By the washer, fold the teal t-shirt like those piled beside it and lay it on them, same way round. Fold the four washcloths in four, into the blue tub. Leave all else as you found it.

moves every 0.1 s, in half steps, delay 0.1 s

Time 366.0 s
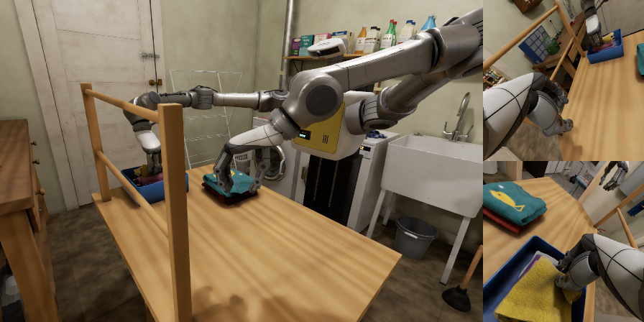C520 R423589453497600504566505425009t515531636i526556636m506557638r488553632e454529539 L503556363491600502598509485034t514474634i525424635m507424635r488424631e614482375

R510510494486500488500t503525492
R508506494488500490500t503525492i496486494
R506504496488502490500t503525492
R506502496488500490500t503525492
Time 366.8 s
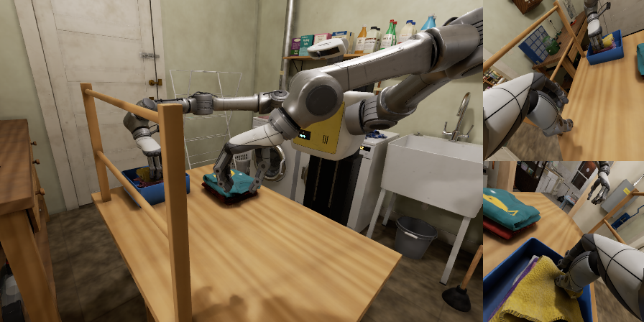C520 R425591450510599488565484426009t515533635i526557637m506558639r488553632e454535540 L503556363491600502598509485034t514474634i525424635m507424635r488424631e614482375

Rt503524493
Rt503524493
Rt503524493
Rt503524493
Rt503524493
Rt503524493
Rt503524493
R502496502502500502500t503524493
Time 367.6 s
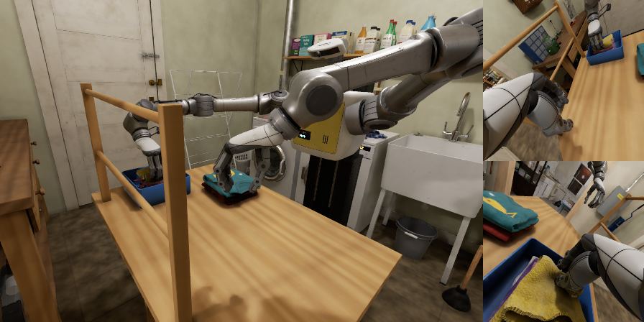C520 R426591449514598485565479427008t516533635i526557637m508558639r488554632e454537540 L503556363491600502598509485034t514474634i525424635m507424635r488424631e614482375

R502492502506500506500t503524493
R502490504508500508500t503524493
R500486504510500508500t503524493
R496480506512500510500t503524492
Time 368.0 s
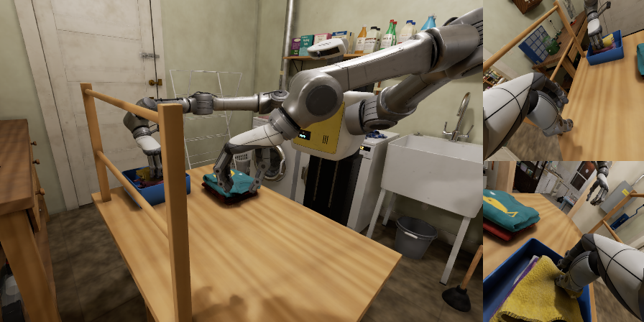C520 R425590450509599489565486426008t515533636i526557636m508558639r488554632e454535540 L503556363491600502598509485034t514474634i525424635m507424635r488424631e614482375

R496476508514500512500t503524492e500472488
R492472512514500512500t503524492e500466486 Le492502500
R488464516514500512500t503525492
R484460520516498514500t503525492
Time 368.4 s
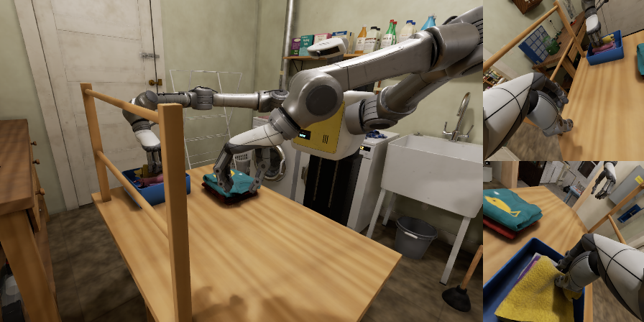C520 R422584453500600501566500425009t515531636i526555636m508557638r489553631e454527539 L503556363491600502598509485034t514474634i525424635m507424635r488424631e614481375

R482456522516498514500t503525493
R480454522514500512500t503525492
R478452522510500510500t503526492r500499500
R478454522508500508500t503526492
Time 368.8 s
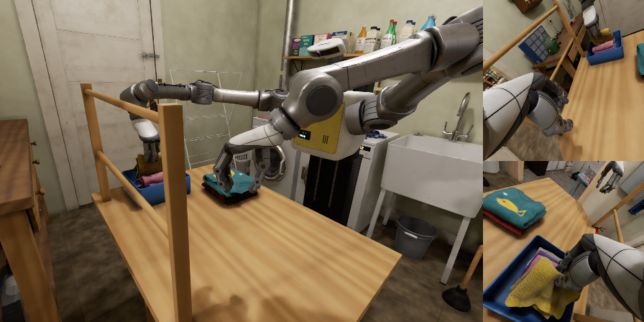C520 R417575458491599510566513426008t515530636i525554636m507556637r489552631e455520539 L503556362491600502598509485034t514474634i525424635m507424635r488424631e614481375

R476456521508500506500t503526492
R478462520506500506500t503526492
R480466516504500504500t503526492
R482472516504500504500t503526492
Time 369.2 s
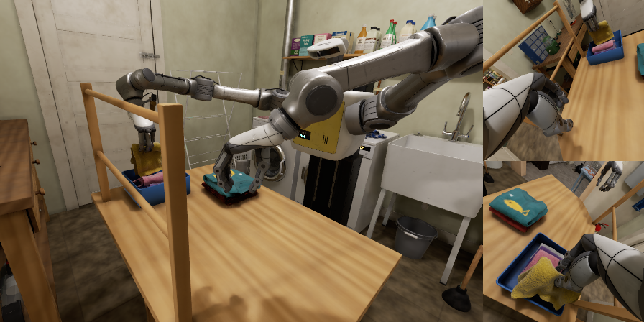C520 R412568462488598514565519426008t515530636i525554636m507556637r489552631e455517538 L503556362491600502598509485034t514474634i525424635m507424635r488424631e614481375

R482476512t503526492
R488492510t503526492
R494508508502500500500t503526492
R498520508t503526492
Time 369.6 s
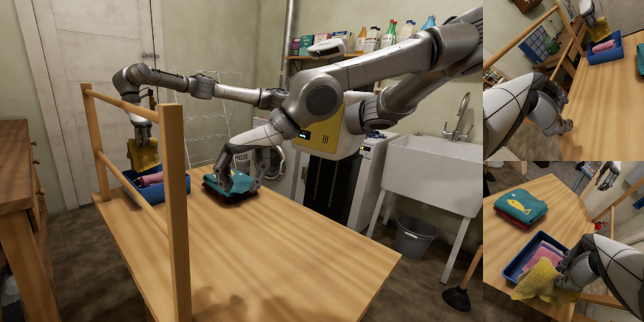C520 R408565464487598515565520426008t515530636i525554636m507556637r489552631e455515536 L503556362491600502598509485034t514474634i525424635m507424635r488424631e614481375

R500524506t503526492e500508490
R504524500t503526492
R508524496498500500500t503526492
R512528492496500498500t503526492
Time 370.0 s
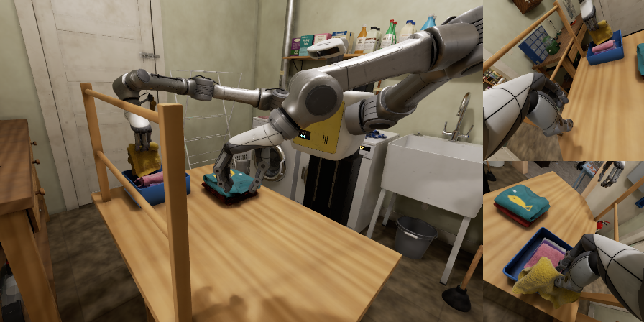C520 R408571464487598515565520427008t515530636i525554636m507556637r489552631e455517536 L503556363491600502598509485034t514474634i525424635m507424635r488424631e614481375

R514530488496500496500t503526492
R518530484496500496500t503526492
R520528482496500498500t503526492
R522528480496500498500t503526492
